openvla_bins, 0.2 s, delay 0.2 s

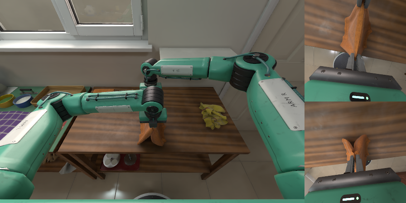R -7 11 676, 1 81 58, 100 -3 2, 6. L 3 114 574, 0 58 81, 100 -2 2, 9. Base. Head 0 45. Camera 681, 0 -70 -71

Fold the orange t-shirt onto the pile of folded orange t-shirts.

128 118 118 128 128 128 9 128 119 118 128 128 128 20 128 128 128 128 128
